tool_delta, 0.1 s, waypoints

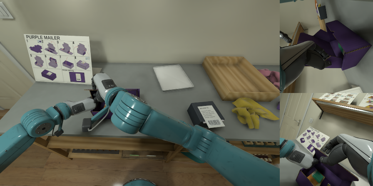R -155 307 276, -50 80 35, -26 -52 81, 22, tips 15 28 124, 21 65 125, 4 66 125. L -222 422 342, -4 47 88, -99 11 -11, 0, tips 15 -40 124, 21 -53 124, 4 -54 125. Base. Head 0 49. Camera 1353, 0 75 66, 100 0 0

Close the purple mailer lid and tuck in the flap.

R496506504490496503498t500500500i500498500m500499500 L501500502500501500500t504490497i500507497m501501499 B500500500
